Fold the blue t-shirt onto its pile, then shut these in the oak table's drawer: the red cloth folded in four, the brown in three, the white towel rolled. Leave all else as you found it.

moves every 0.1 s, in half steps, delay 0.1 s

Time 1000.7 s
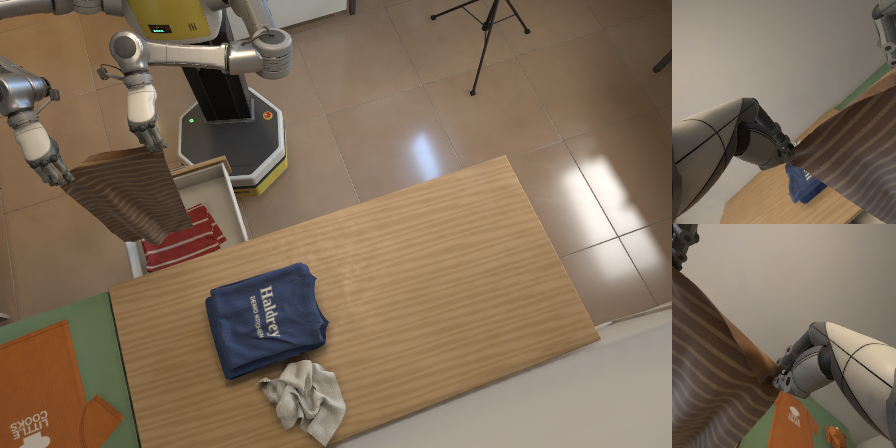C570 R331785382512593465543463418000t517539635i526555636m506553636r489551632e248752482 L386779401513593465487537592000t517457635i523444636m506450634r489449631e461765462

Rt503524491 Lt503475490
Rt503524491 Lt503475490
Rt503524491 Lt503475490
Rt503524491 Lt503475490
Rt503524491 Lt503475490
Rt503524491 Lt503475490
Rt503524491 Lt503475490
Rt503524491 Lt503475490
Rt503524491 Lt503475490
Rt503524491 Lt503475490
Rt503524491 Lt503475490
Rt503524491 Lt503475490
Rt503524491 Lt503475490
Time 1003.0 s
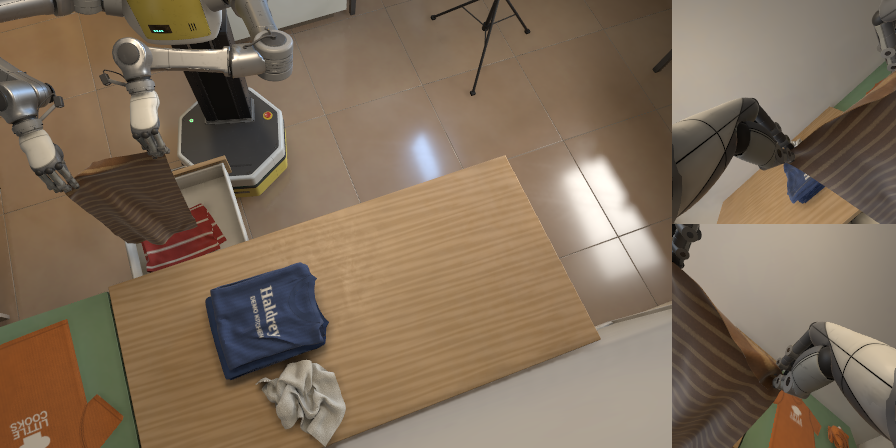C570 R333788379511594467543465417000t517539635i526555636m506553636r489551632e251752479 L388780397512594467486535593000t517457635i523444636m506450634r489449631e462766462

R508512485504500502500t503524491 L508508485t503475490
R508512483t503524491 L510510485502500500500t503475490
R508512485502500502500t503524491 L510510485504500500500t503475490
R508512487504500500500t503524491 L508508485504500502500t503475490
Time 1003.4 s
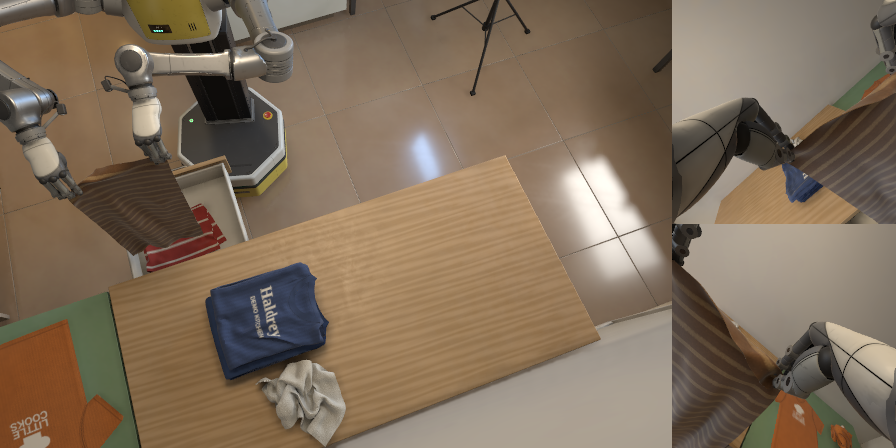C570 R335791375511595469544468416000t517539635i526555636m506553636r489551632e255753475 L389782394511595469486532594000t517457635i523444636m506450634r489449631e462768462

R510512487504500500500t503524491 L508508487502500502500t503475490
R508512485t503524491 L510510485502500502500t503475490
R508512485502500502500t503524491 L508510485504500502500t503475490
R510512485504500502500t503524491 L508508485t503475490
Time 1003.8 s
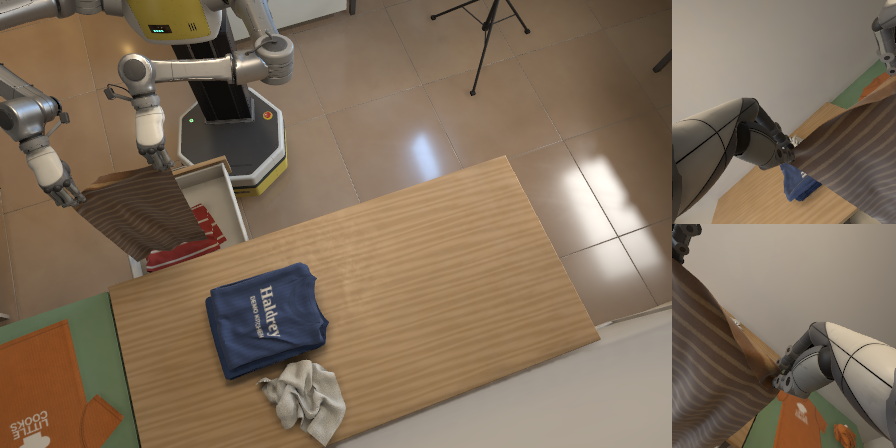C570 R336794371510595472544470415000t517539635i526555636m506553636r489551632e258754472 L391785390510596472485529594000t517457635i523444636m506450634r489449631e462770461

R508512485t503524491 L510508485502500500500t503475490
R508512485502500500500t503524491 L510508485504500500500t503475490
R508512487504502500500t503524491 L508508487t503475490
R507510489t503524491e524498483 L505506491502502502500t503475490
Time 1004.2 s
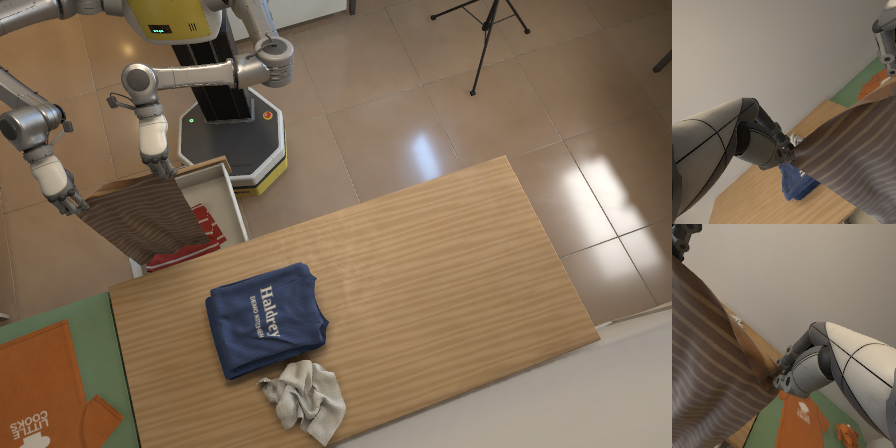C570 R337798367509596474545473415000t517539635i526555636m506553636r489551632e261755469 L392787386509596475485526595000t517457635i523444636m506450634r489449631e462771461

R507506493502500502500t503524491e522498486 L507506493502500502500t503475490
R505502495t503524491 L507504495502500500500t503475490
R504506497502500502500t503524491 L505504495502500500500t503475490
R505506495t503524491 L505504495502500502500t503475490
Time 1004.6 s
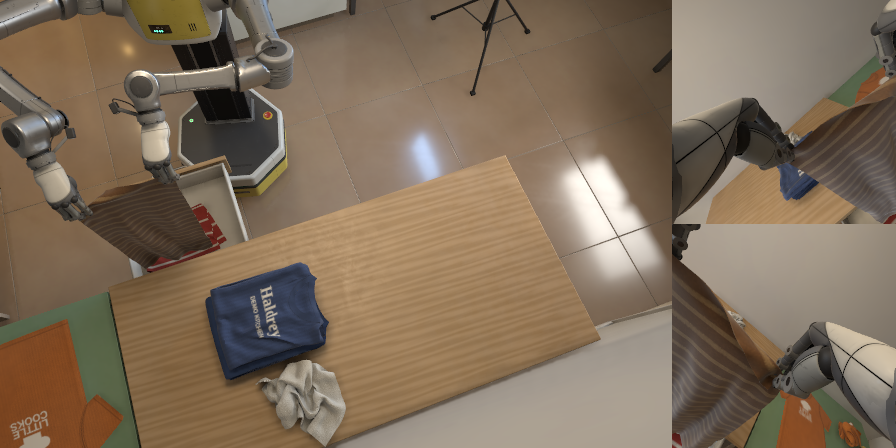C570 R338800365508597476544475414000t517539635i526555636m506553636r489551632e265755467 L393789384508597477485524596000t517457635i523444636m506450634r489449631e461773460

R505506495502500500500t503524491 L505506495502500502500t503475490
R505506495504500500500t503524491 L505506495502500500500t503475490
R505506495t503524491 L505504495502500500500t503475490
R505506495502500502500t503524491 L505504495502500500500t503475490e496496500
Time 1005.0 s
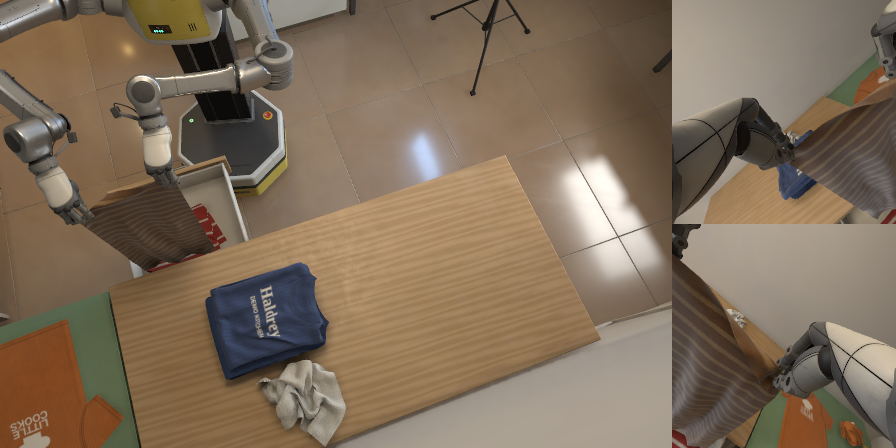C570 R339802363507597479545478413000t517539635i526555636m506553636r489551632e267755465 L394790382507597479485522596000t517457635i523444636m506450634r489449631e461773460

R504504497t503524491 L504504497502500500500t503475490e498498500
R502500498502500500500t503524491 L502500498t503475490
Rt503524491 Lt503475490
Rt503524491 Lt503475490
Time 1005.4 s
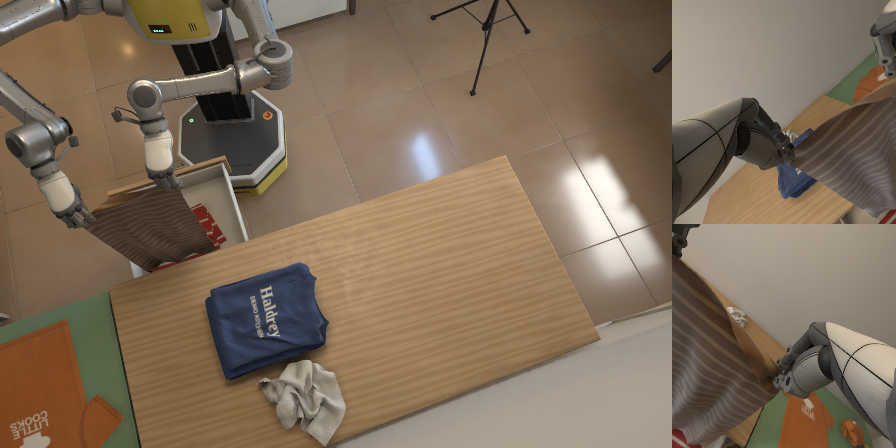C570 R340803361507598480545479413000t517539635i526555636m506553636r489551632e269756464 L394792380507598480485521597000t517457635i523444636m506450634r489449631e461773460

Rt503524491 Lt503475490
Rt503524491 Lt503475490
Rt503524491 Lt503475490
Rt503524491 Lt503475490
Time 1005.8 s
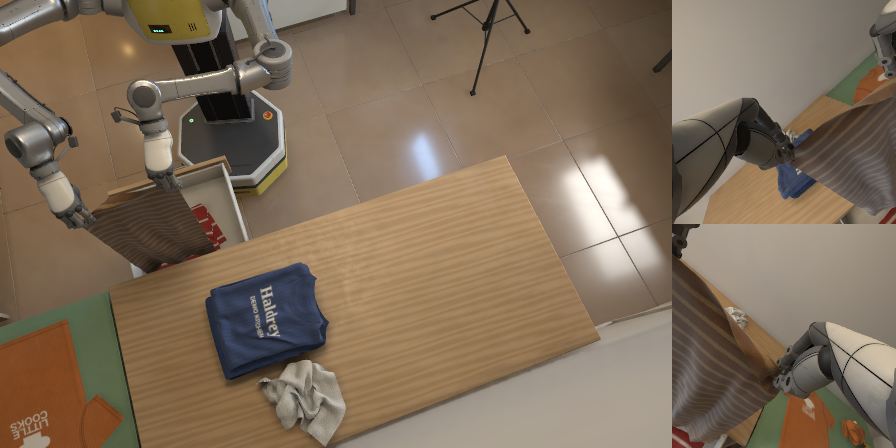C570 R340803361507598481545480413000t517539635i526555636m506553636r489551632e269756463 L394792380507598480485521597000t517457635i523444636m506450634r489449631e461773460

Rt503524491 Lt503475490
Rt503524491 Lt503475490
Rt503524491 Lt503475490
Rt503524491 Lt503475490
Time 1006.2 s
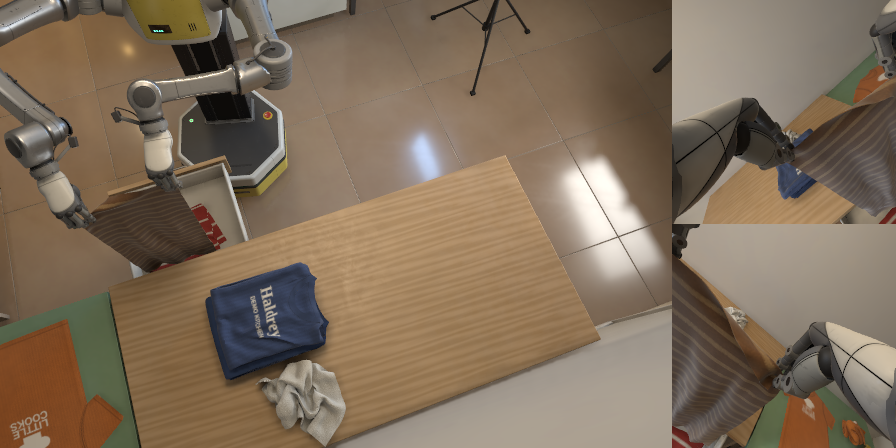C570 R340803361507598481545480413000t517539635i526555636m506553636r489551632e269756463 L394792380507598480485521597000t517457635i523444636m506450634r489449631e461773460

Rt503524491 Lt503475490
Rt503524491 Lt503475490
Rt503524491 Lt503475490
Rt503524491 Lt503475490
Rt503524491 Lt503475490
Rt503524491 Lt503475490
R504506500t503524491 L504504500t503475490
R504514497t503524491 L504514497t503475490
R505520493t503524491 L505522493t503475490
R505522493t503524491 L505522491t503475490
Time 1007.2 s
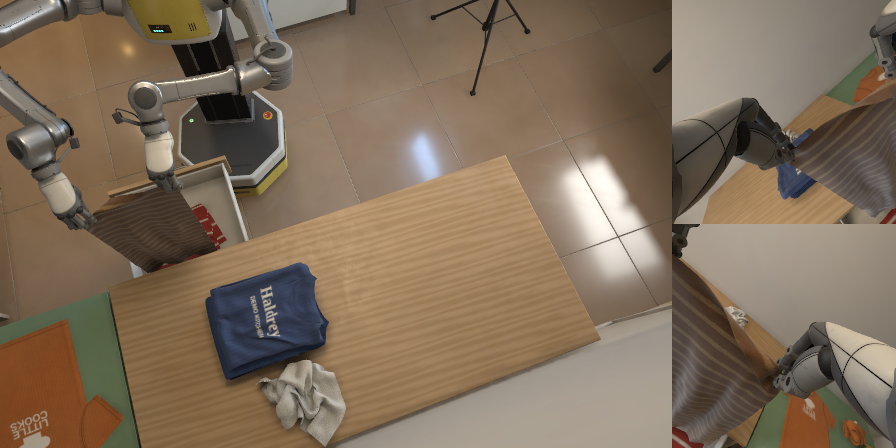C570 R340805361507598481545480413000t517539635i526555636m506553636r489551632e269757463 L394793379507598480485521597000t517457635i523444636m506450634r489449631e461774460

R505520493t503524491 L505520493t503475490
R505520493t503524491 L505520495t503475490
R502520500t503524491 L504522500t503475490
R501522508t503524491 L501524506t503475490
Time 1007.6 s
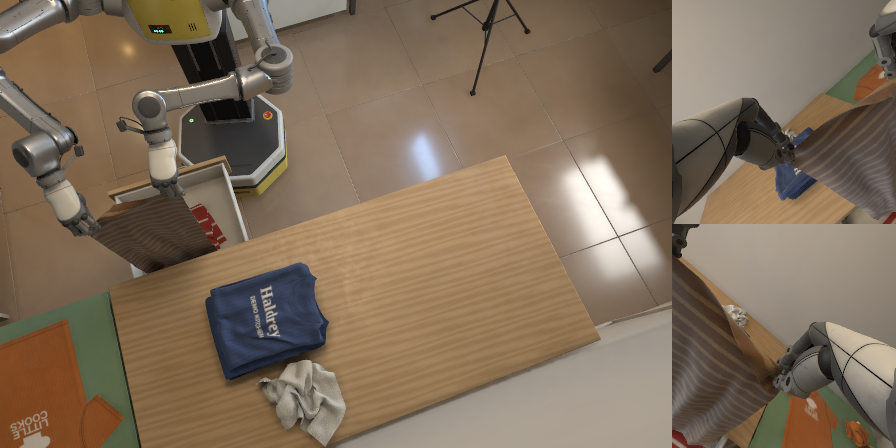C570 R341810358507598481545480413000t517539635i526555636m506553636r489551632e271760461 L395798377507598480485521597000t517457635i523444636m506450634r489449631e461777459

R499524512t503524491 L499524512t503475490
R499524512t503524491 L499524512t503475490
R496520516t503524491e496508500 L496520514t503475490
R496516520t503524491e494504503 L496516520t503475490
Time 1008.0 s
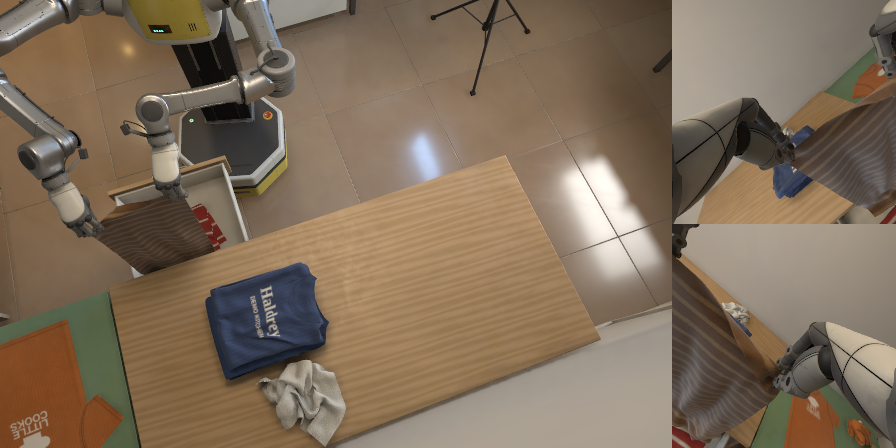C570 R340816359507598481545480413000t517539635i526555636m506553636r489551632e269763461 L395804378507598480485521597000t517457635i523444636m506450634r489449631e463781459

R493512521t503524491 L495512524t503475490
R495514524t503524491 L495512524t503475490
R495514524t503524491 L493512521t503475490
R493514521t503524491 L496514520t503475490
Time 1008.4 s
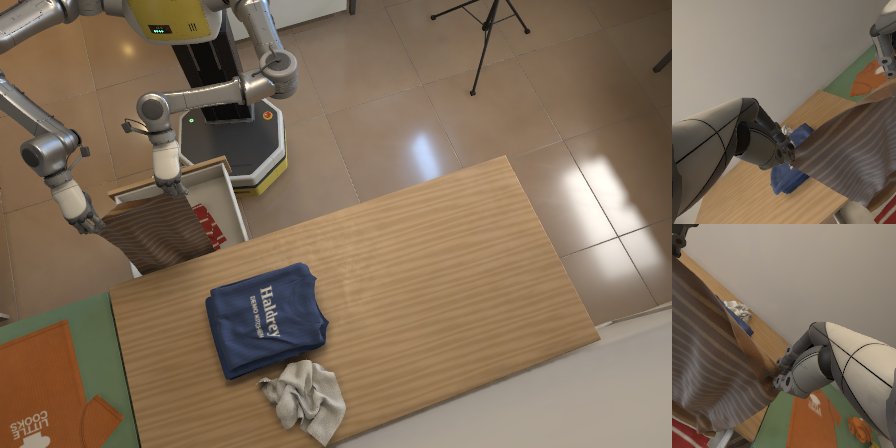C570 R339819363507598480545479413000t517539635i526555636m506553636r489551632e266763462 L393808382507598480485521597000t517457635i523444636m506450634r489449631e464783459

R493516523t503524491 L495516524t503475490e504508500
R495520526t503524491 L493520525502500502500t503475490e504508500
R493522527t503524491 L493522527t503475490
R492524529502500500500t503524491 L492524529502500500500t503475490
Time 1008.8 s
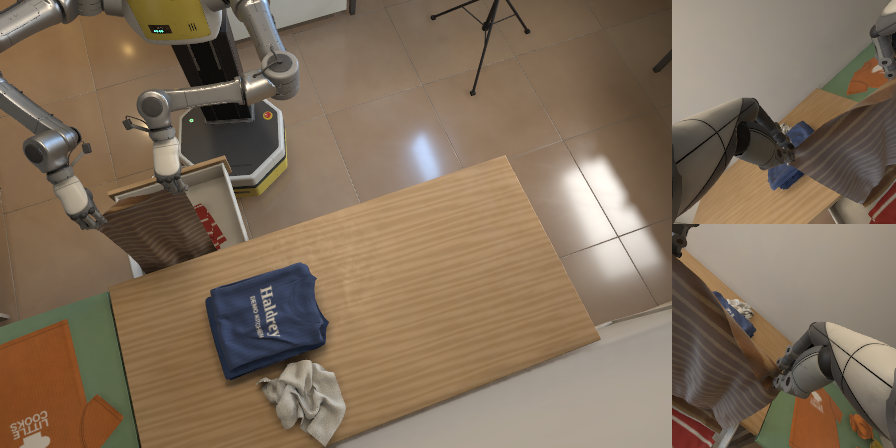C570 R337823368507598480545479413000t517539635i526555636m506553636r489551632e261765464 L392812387507598480485521597000t517457635i523444636m506450634r489449631e465785460

R493522527t503524491 L493522527t503475490
R493522527t503524491 L493522527t503475490
R495522528t503524491 L493522527502500500500t503475490
R493524527502498500500t503524491 L495522528t503475490
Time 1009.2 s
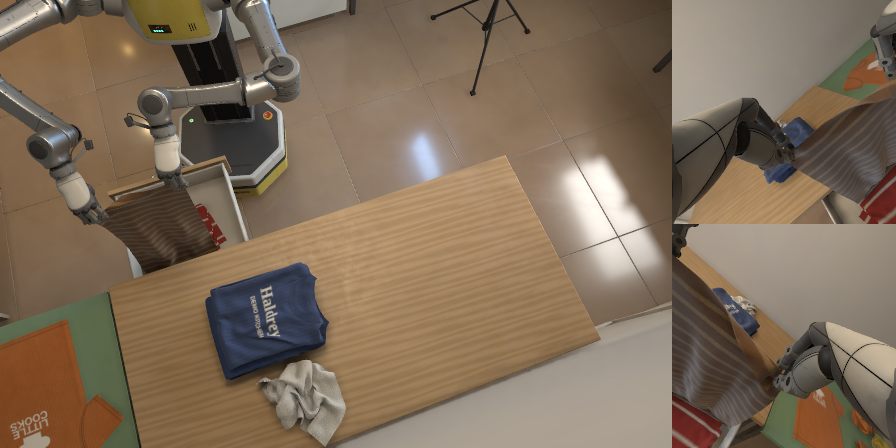C570 R335829373507598481544480413000t517539635i526555636m506553636r489551632e257768466 L390817392507598481485520597000t517457635i523444636m506450634r489449631e466788460

R493522527t503524491 L495522528t503475490
R495522528502500500500t503524491 L493522527502500500500t503475490
R493522527t503524491 L493524527t503475490
R493522527t503524491 L493524527t503475490
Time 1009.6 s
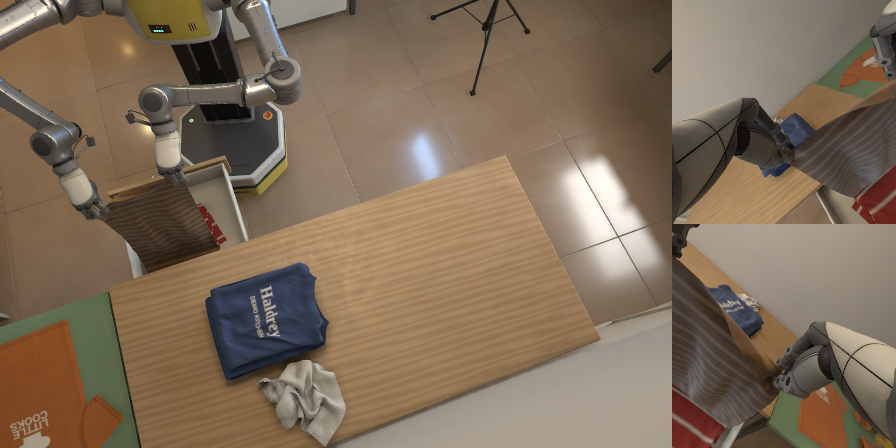C570 R333834379507598482545481413000t517539635i526555636m506553636r489551632e253771469 L388822398506598482485519597000t517457635i523444636m506450634r489449631e466791459

R492524529502500500500t503524491e491508505 L493522527502502500500t503475490
R495522528t503524491 L493522527t503475490
R495522528t503524491 L495522528t503475490e498510498
R493524527t503524491 L495522528t503475490
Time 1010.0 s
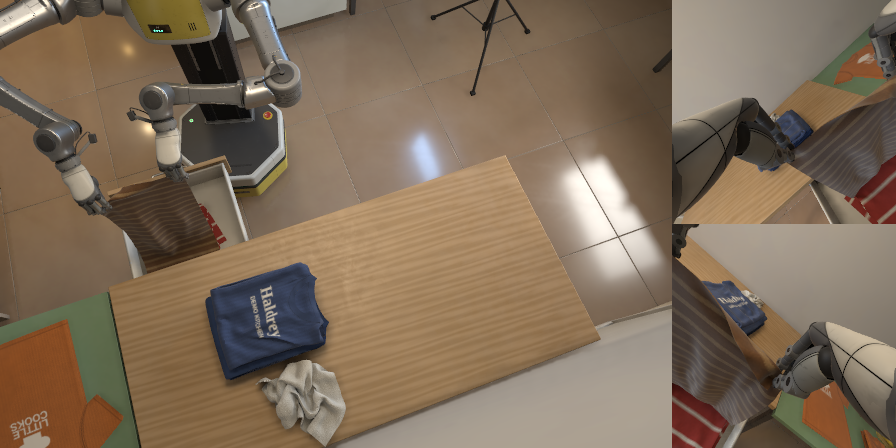C570 R331840385506598483545482412000t517539635i526555636m506553636r489551632e249775472 L386829404506598483485518597000t517457635i523444636m506450635r489449631e466795459

R493522527502500502500t503524491 L493522527502500500500t503475490
R493522527t503524491 L493522527t503475490
R495522528t503524491 L495522528t503475490
R495522526t503524491 L495522526t503475490
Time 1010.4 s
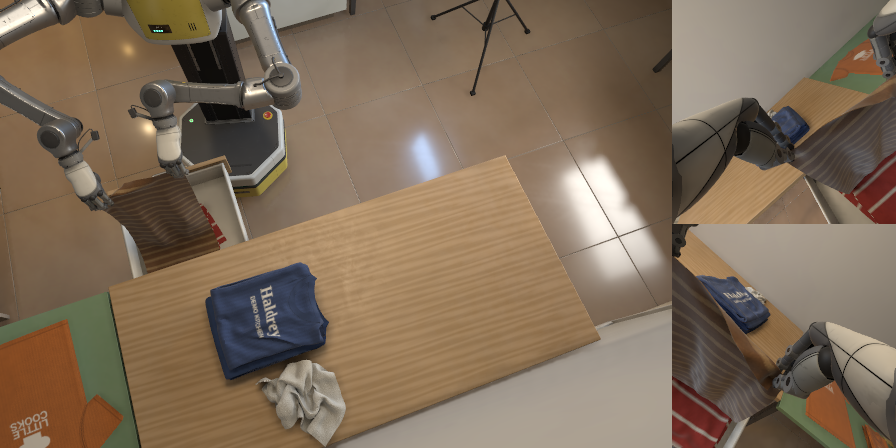C570 R329846391505598483545483412000t517539635i526555636m506553636r489551632e245778474 L384834410506598483485518597000t517457635i523444636m506450635r489449631e465798459

R495522526t503524491 L493522525t503475490
R493522525t503524491 L493522525t503475490
R493522525t503524491 L495522526t503475490
R493522525t503524491 L495522526t503475490
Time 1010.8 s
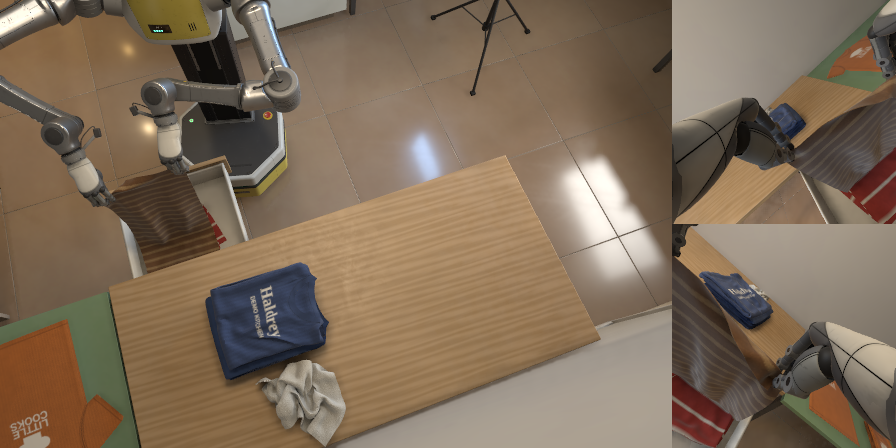C570 R328850395505598483545483412000t517539635i526555636m506553636r489551632e243781475 L382839414506598483485517597000t517457635i523444636m506450635r489449631e464801459

R495520526t503524491 L493522525t503475490e496514500
R495520528t503524491 L493520527t503475490e496514500
R493520525t503524491 L495520526t503475490e494514499
R493522525t503524491 L495522526t503475490e492500497
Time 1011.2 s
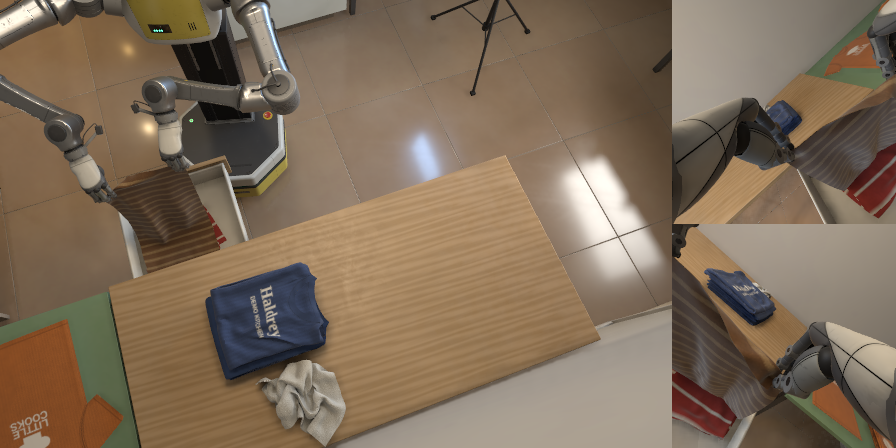C570 R326856401505598483545483412000t517539635i526555636m506553636r489551632e240785479 L380844420506598483485517597000t517457635i523444636m506450635r489449631e463805459

R495522526t503524491 L493522525t503475490e493484495
R495522526t503524491 L493520525t503475490e494494497
R493522525t503524491 L495520526t503475490e492508499
R495522526t503524491 L495522526t503475490e490500497
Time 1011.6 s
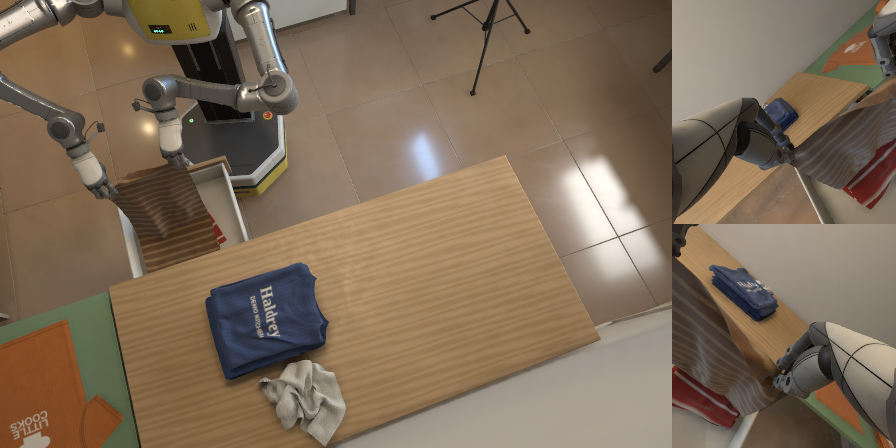C570 R324860406505598483545483412000t517539635i526555636m506553636r489551632e238787481 L379849424506598483485518597000t517457635i523444636m506450635r489449631e461804458

R498520516t503524491 L496520516t503475490e494492497
R502516502t503524491 L502518502t503475490e498486498
R505514489t503524491 L507516491t503475490e506490501
R508512481t503524491 L510512481t503475490e510502503
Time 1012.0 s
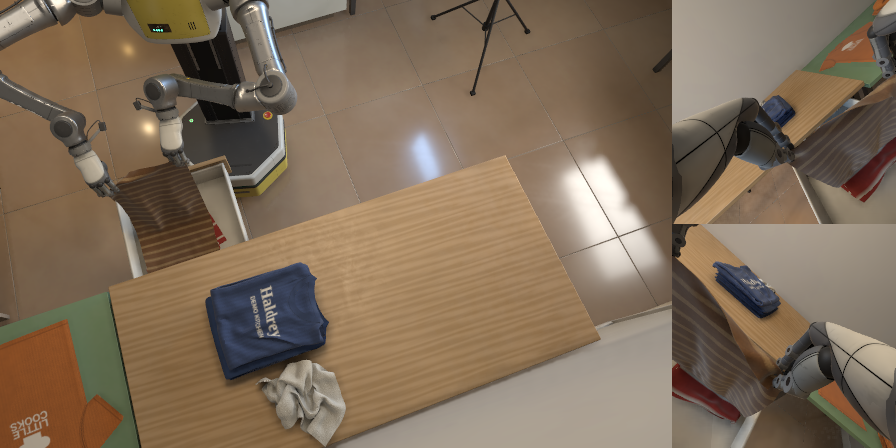C570 R323865408505598483545483412000t517539635i526555636m506553636r489551632e237791482 L378854427506598483485517597000t517457635i523444636m506450635r489449631e460803458

R513508477t503524491 L511508477t503475490e508500503
R511510477500500500500t503524491 L513510477t503475490
R511512479t503524491 L511510477500500502500t503475490
R508516481t503524491 L508516481t503475490
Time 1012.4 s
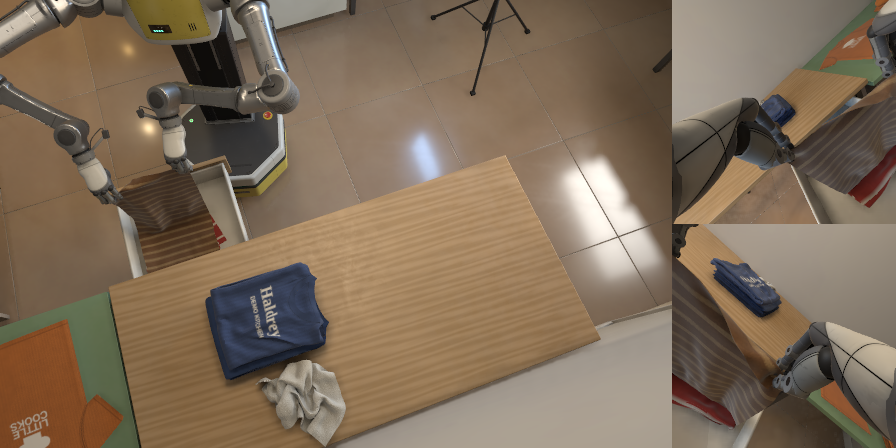C570 R325868403506599484545483412000t517539635i526555636m506553636r489551632e239793478 L380857422506598484485517597000t517457635i523444636m506450635r489449631e462803458

R508518481500500500500t503524491 L510520483t503475490
R508518481t503524491 L510520483t503475490
R508520483t503524491 L510520481t503475490
R508520483502500500500t503524491e521508478 L508520481502500500500t503475490
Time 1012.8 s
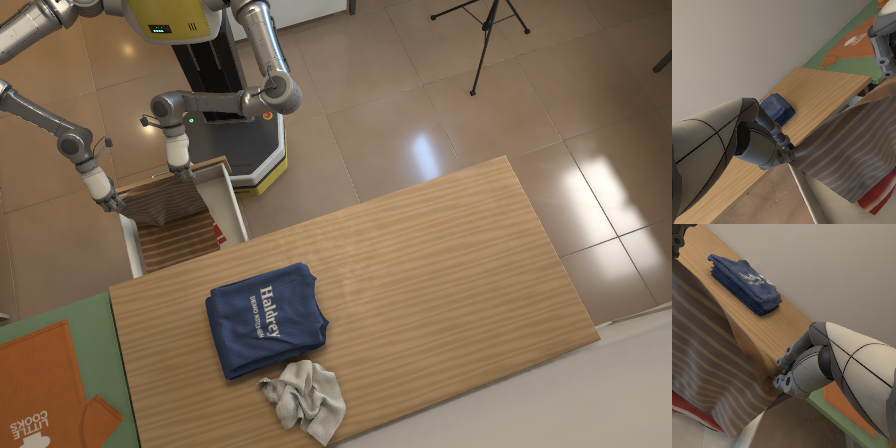C570 R327873398506599484545483412000t517539635i526555636m506553636r489551632e242796475 L381861417506599484485517597000t517457635i523444636m506450635r489449631e463805459

R510520481t503524491 L508520481t503475490
R510518481t503524491 L508520483500500502500t503475490
R508518483t503524491 L510520483t503475490e507528507
R508518483500500502500t503524491 L510520481t503475490e502522504
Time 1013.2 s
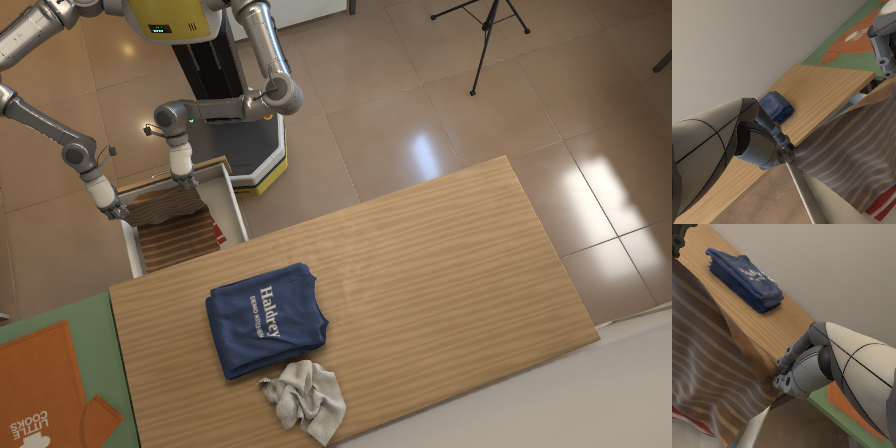C570 R329878393506599486545485412000t517539635i526555636m506553636r489551632e247800470 L383866412505599485485516598000t517457635i523444636m506450635r489449631e464809460

R508520481t503524491 L508520481500500500500t503475490e500512502
R508520481t503524491 L508520481t503475490e500512502
R508520481500500500500t503524491 L510520483502500502500t503475490
R510518481t503524491 L510520483t503475490
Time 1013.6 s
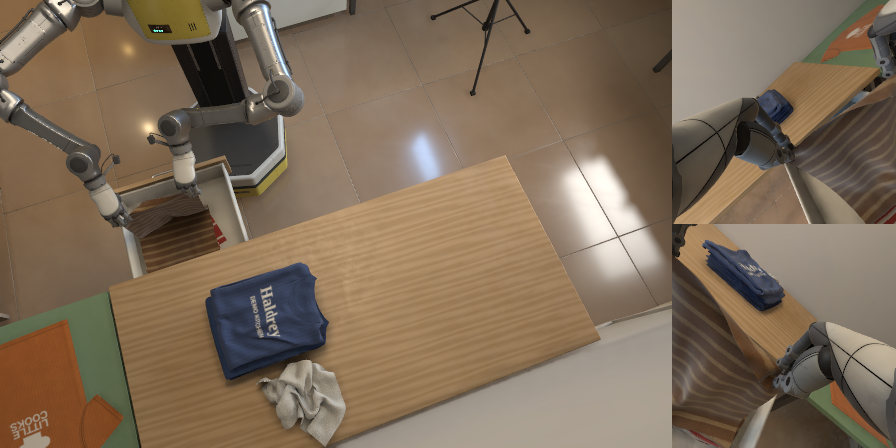C570 R330883389505599486545485412000t517539635i526555636m506553636r489551632e250802468 L384871408506599485485515598000t517457635i523444636m506450635r489449631e464811460

R508518483t503524491 L510518481t503475490
R508518483500500500500t503524491 L508520483t503475490
R508520481t503524491 L508520481500500500500t503475490
R510520481t503524491 L508520481t503475490
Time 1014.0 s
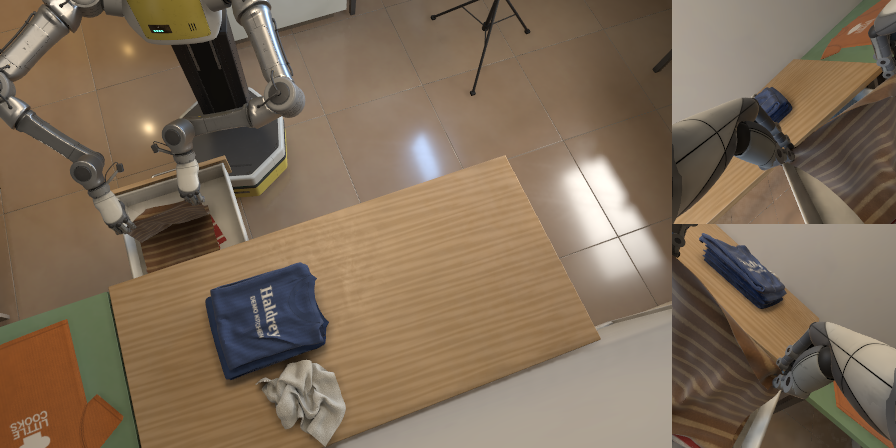C570 R331887385505599486545486412000t517539635i526555636m506553637r489551632e254806465 L386876403505599487485514598000t517457635i523444636m506450635r489449631e465814461

R505512489500500502500t503524491 L507512489t503475490
Rt503524491 Lt503475490
Rt503524491 L502498502t503475490
Rt503524491 Lt503475490
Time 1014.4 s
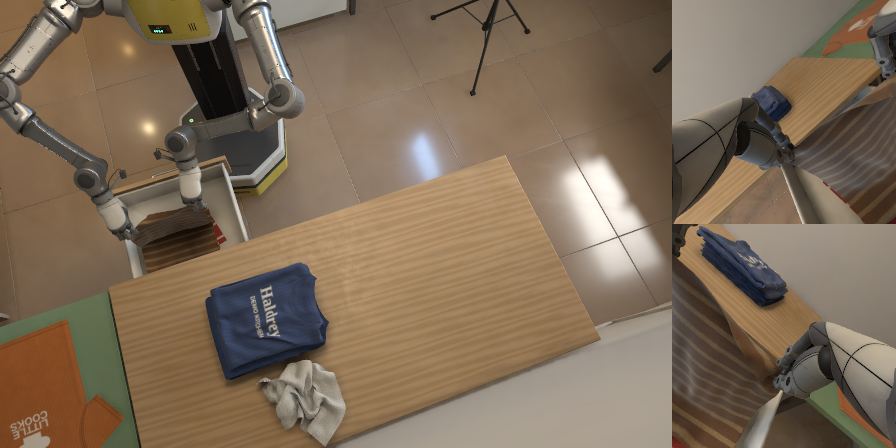C570 R333891381504599487545486412000t517539635i526555636m506553637r489551632e256808463 L387879400505599487485514598000t517457635i523444636m506450635r489449631e464815461

Rt503524491 Lt503475490
R502500500t503524491 Lt503475490
Rt503524491 Lt503475490
Rt503524491 L500498500t503475490
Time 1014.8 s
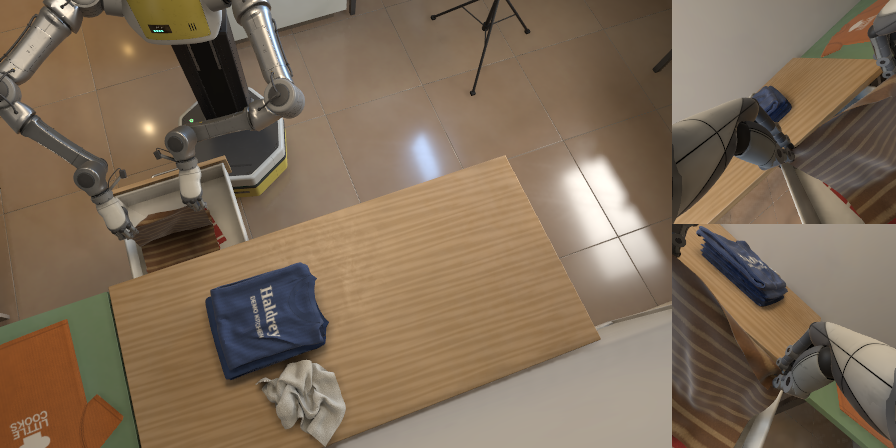C570 R332891382504599487545486412000t517539635i526555636m506553637r489551632e257808463 L387879400505599487485514598000t517457635i523444636m506450635r489449631e464816461

Rt503524491 Lt503475490
Rt503524491 Lt503475490
Rt503524491 Lt503475490
Rt503524491 Lt503475490
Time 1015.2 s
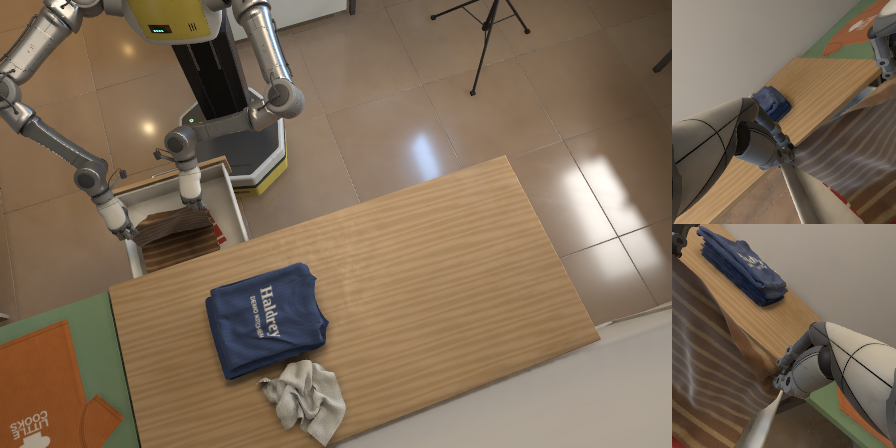C570 R333891382504599487545486412000t517539635i526555636m506553637r489551632e257808463 L387879400505599487485514598000t517457635i523444636m506450635r489449631e464816461

Rt503524491 Lt503475490
Rt503524491 Lt503475490
Rt503524491 Lt503475490
Rt503524491 Lt503475490
Rt503524491 Lt503475490
Rt503524491 Lt503475490
Rt503524491 Lt503475490
Rt503524491 Lt503475490e502550514
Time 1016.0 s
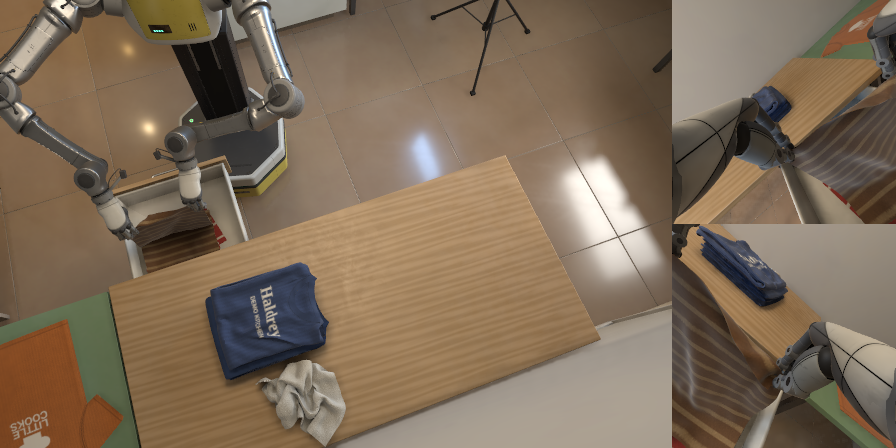C570 R332891381504599487545486412000t517539635i526555636m506553637r489551632e257808463 L387879400505599487485514598000t517457635i523444636m506450635r489449631e464816461

Rt503524491 Lt503475490e499596528
Rt503524491 Lt503475490e492612537
Rt503524491 L502500502t503475490e479610540
Rt503524491 Lt503475490e469606543
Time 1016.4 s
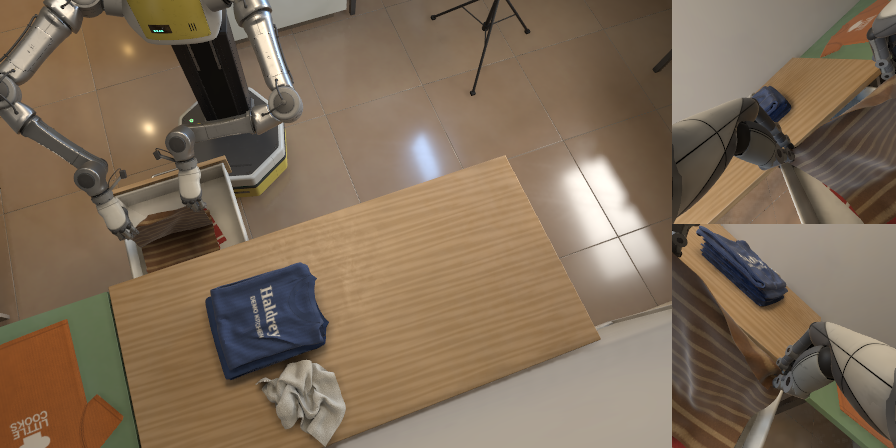C570 R333891381504599487545486412000t517539635i526555636m506553637r489551632e257808463 L387879400504599487485513598000t517457635i523444636m506450635r489449631e464831466

Rt503524491 Lt503475490e458602545
Rt503524491 Lt503475490e448598548
Rt503524491 Lt503475490e438592551
Rt503524491 L504500502t503475490e430582550
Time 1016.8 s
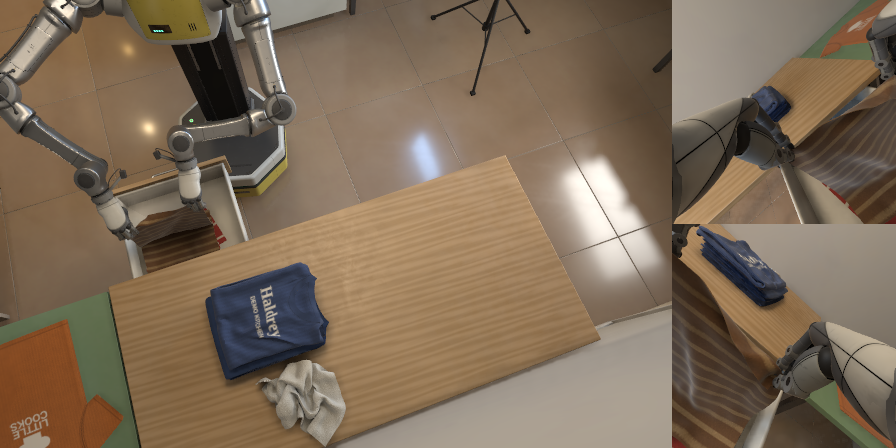C570 R332891382504599487545486412000t517539635i526555636m506553637r489551632e257808463 L387879400504599487485513598000t517457635i523444636m506450635r489449631e455853476

Rt503524491 Lt503475490e445554538
Rt503524491 Lt503475490
Rt503524491 Lt503475490
Rt503524491 Lt503475490
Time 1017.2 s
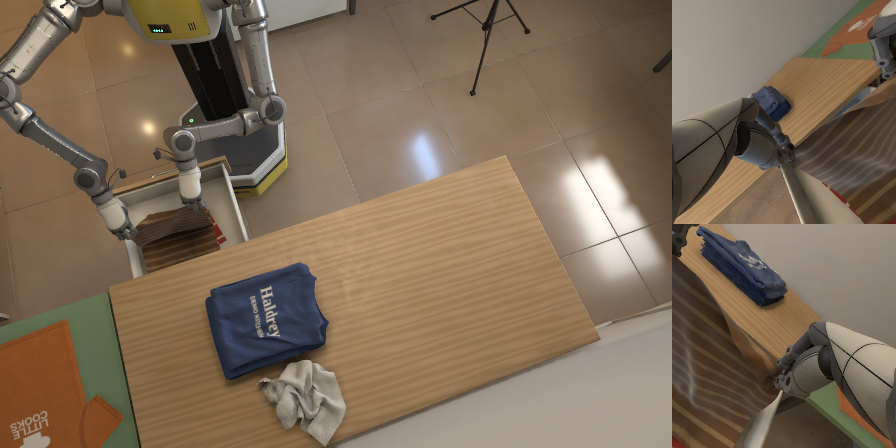C570 R332891382504599487545486412000t517539635i526555636m506553637r489551632e257808463 L387879400505599487485514598000t517457635i523444636m506450635r489449631e445865483

Rt503524491 Lt503475490
Rt503524491 Lt503475490
Rt503524491 Lt503475490
Rt503524491 Lt503475490
R499490508t503524491 L501492508t503475490
R496476520t503524491 L498478520t503475490
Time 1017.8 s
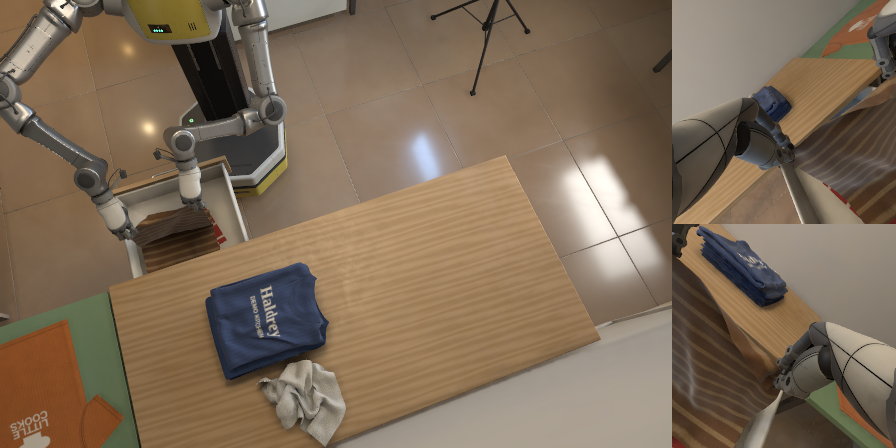C570 R332890382504599487545486412000t517539635i526555636m506553637r489551632e256808464 L387879400505599487485514598000t517457635i523444636m506450635r489449631e445865484

R493468525t503524491 L493468527t503475490
R492466529498500498500t503524491 L490466529498500500500t503475490
R493466527t503524491 L493468527t503475490
R493468527t503524491 L495468526t503475490
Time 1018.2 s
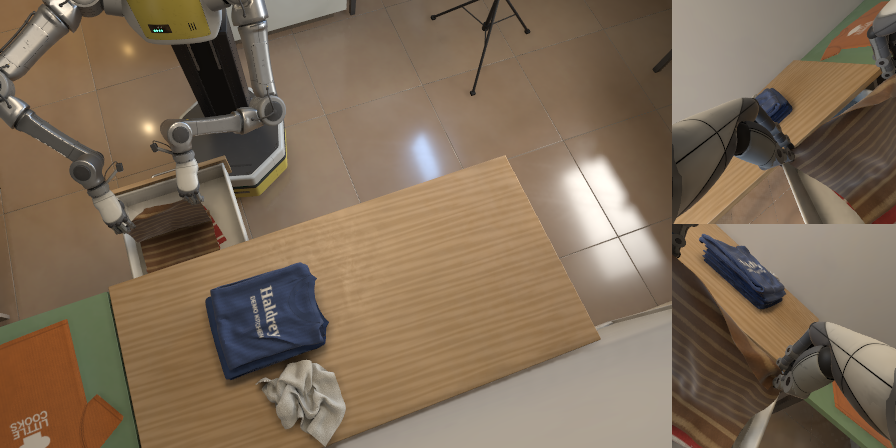C570 R331885386505599486545485412000t517539635i526555636m506553637r489551632e252805466 L385873405505599486485515598000t517457635i523444636m506450635r489449631e444865483

R495468528500500500500t503524491 L495466526t503475490
R495468528498500500500t503524491e484474512 L493466527498500500500t503475490
R493468527t503524491 L493468527t503475490
R493466527t503524491 L493468527498500498500t503475490
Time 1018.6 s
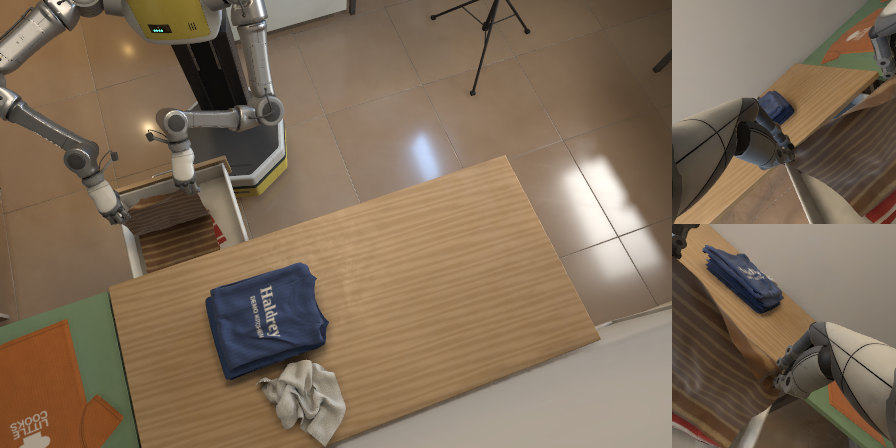C570 R329878391506599485545484412000t517539635i526555636m506553637r489551632e247800470 L383866410505599485485516598000t517457635i523444636m506450635r489449631e442865483

R495468528500500500500t503524491 L493466527t503475490
R495468528t503524491 L493466527t503475490e496486483
R495464522498500500500t503524491 L496466520500500500500t503475490e503480478
R499460510t503524491 L501462510498500500500t503475490e498478480
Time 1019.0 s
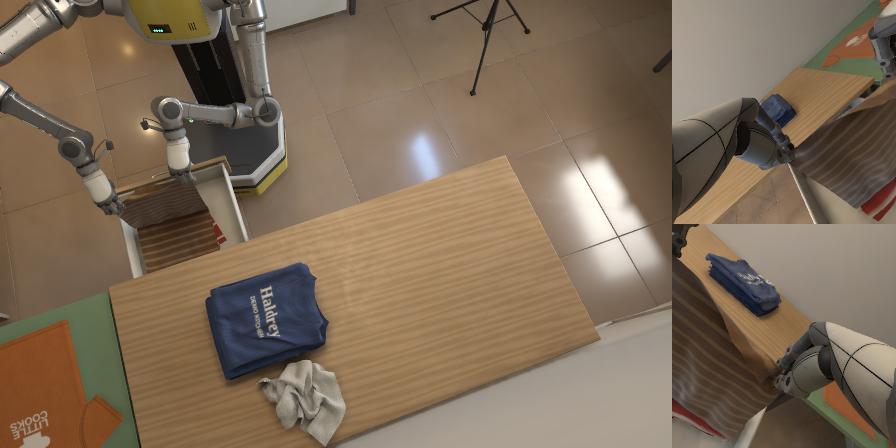C570 R327871397506599484545483412000t517539635i526555636m506553637r489551632e243795474 L381859416505598484485517597000t517457635i523444636m506450635r489449631e440863481

R502460502498500500500t503524491 L502458502t503475490
R502460500t503524491 L502460502498500500500t503475490
R502460502498500500500t503524491 L498458502t503475490e529442457
R502458502t503524491 L500458500498500498500t503475490e572392434
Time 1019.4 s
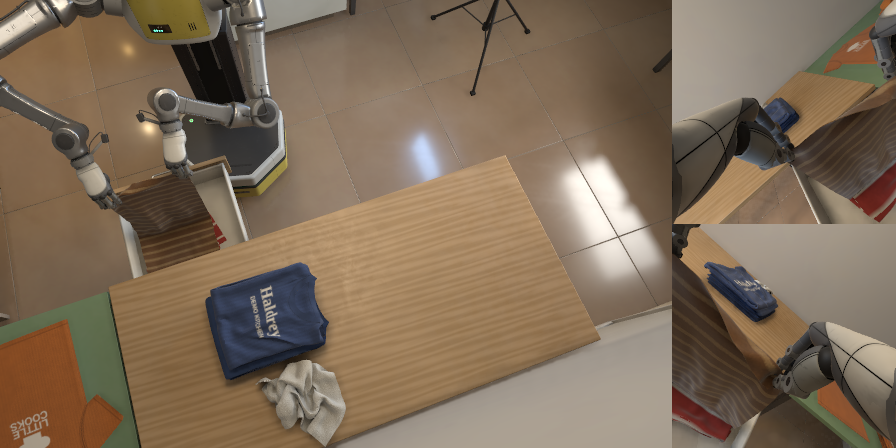C570 R327863398506598482545481412000t517539635i526555636m506553637r489551632e242790476 L381851417506598482485519597000t517457635i523444636m506450635r489449631e439859477

R504458502498500500500t503524491 L506458501498500498500t503475490e572386440
R504458500t503524491 L508460503t503475490e545408459
R502460502498500500500t503524491 L504460502500500502500t503475490e527430473
R502466504t503524491 L502464502498500500500t503475490e518444480
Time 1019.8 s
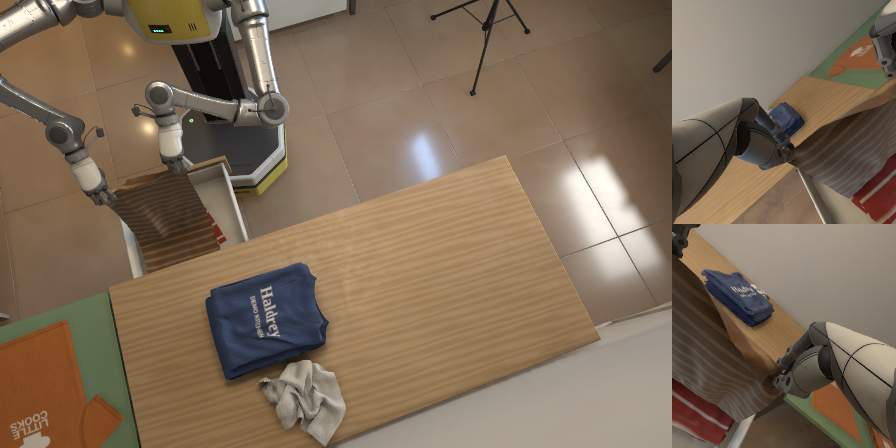C570 R327854398506598481544480413000t517539635i526555636m506553637r489551632e241784477 L381843416507598480485520597000t517457635i523444636m506450635r489449631e452838465

R502472504498498500500t503524491 L502470504t503475490e514454484
R502472504t503524491 L502472504t503475490e512460487
R502472504498500500500t503524491 L502472502498500500500t503475490e509460489
R502472504t503524491 L504472502t503475490e509464491
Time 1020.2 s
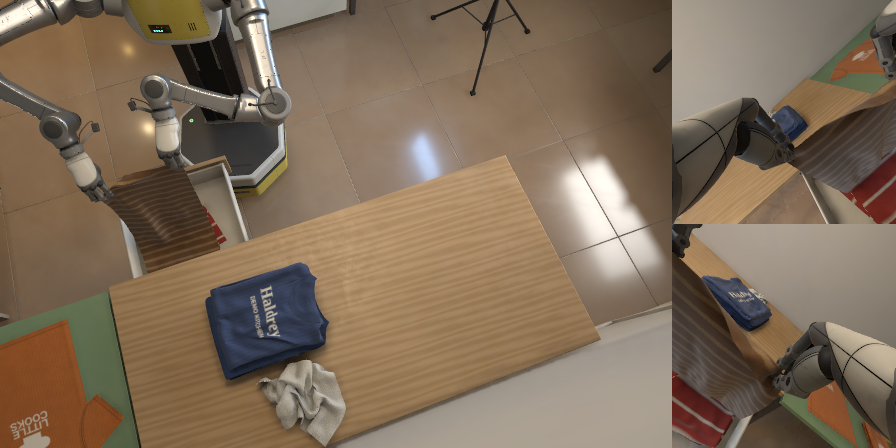C570 R327848398507598480545479413000t517539635i526555636m506553637r489551632e240780479 L381836416507598480485521597000t517457635i523444636m506450635r489449631e455827461

R502472504498500500500t503524491 L502474504t503475490e509464491
R502472502t503524491 L502472504498500500500t503475490e507462491
R502472502498500498500t503524491 L502472504t503475490e507466493
R502472504t503524491 L502472504t503475490e505464493
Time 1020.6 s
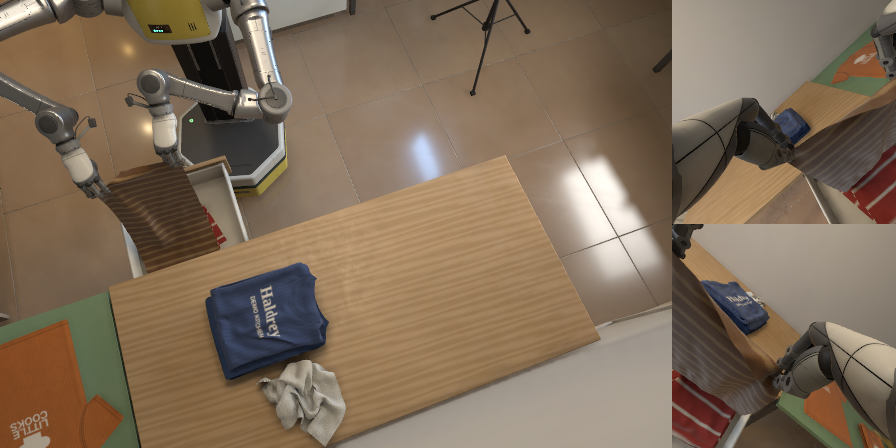C570 R327842398507597478545478414000t517539635i526555636m506553637r489551632e240777480 L381831417508597478485523596000t517457635i523444636m506450635r489449631e456819459

R502478504498500500500t503524491 L502478504498500500500t503475490e504476497
Rt503524491 L502488504t503475490e502490498
R502496502t503524491 Lt503475490
Rt503524491 Lt503475490
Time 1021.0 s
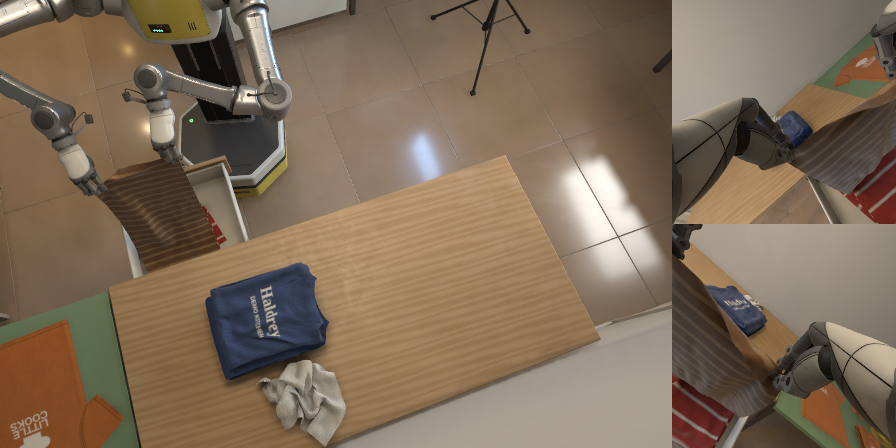C570 R327838398508597477545476414000t517539635i526555636m506553637r489551632e240775481 L381826417508597477485524596000t517457635i523444636m506450634r489449631e457813458

Rt503524491 Lt503475490
Rt503524491 Lt503475490
Rt503524491 Lt503475490
R502498502t503524491 Lt503475490
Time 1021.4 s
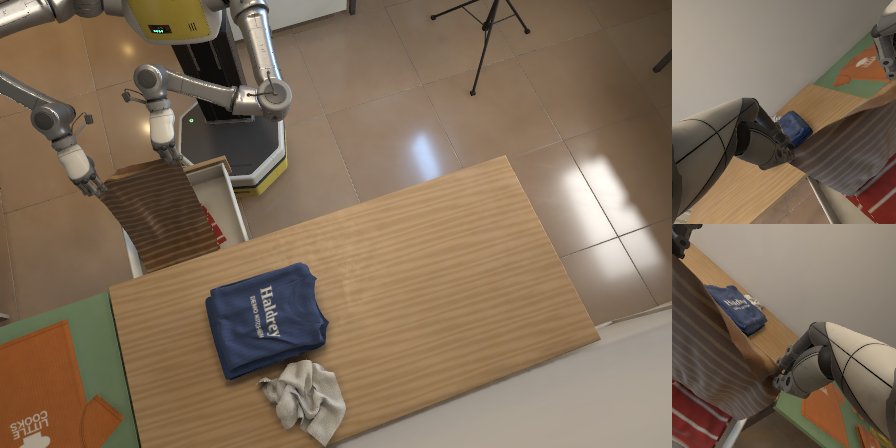C570 R327838398508597477545476414000t517539635i526555636m506553637r489551632e239775481 L381826417508597477485524596000t517457635i523444636m506450634r489449631e457813458

Rt503524491 L504498502t503475490
Rt503524491 Lt503475490
Rt503524491 Lt503475490
R502496502t503524491 Lt503475490
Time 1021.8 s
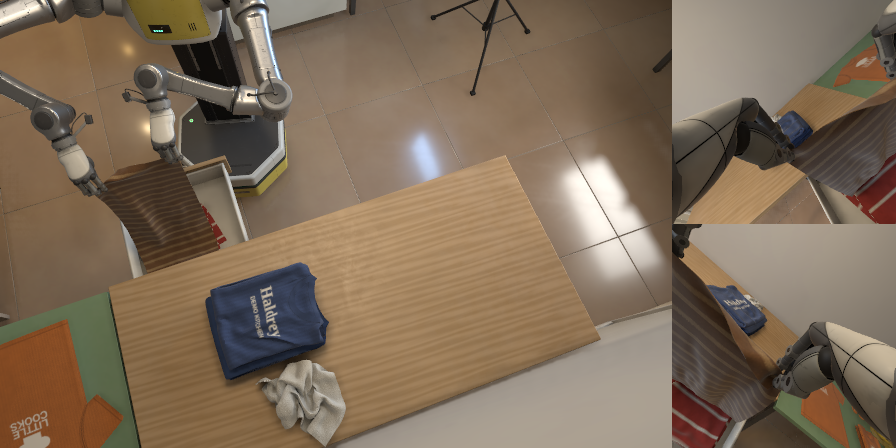C570 R327838398508597477545476414000t517539635i526555636m506553637r489551632e240775481 L381826417508597477485524596000t517457635i523444636m506450634r489449631e457813458

Rt503524491 Lt503475490
Rt503524491 Lt503475490
Rt503524491 Lt503475490
Rt503524491 Lt503475490
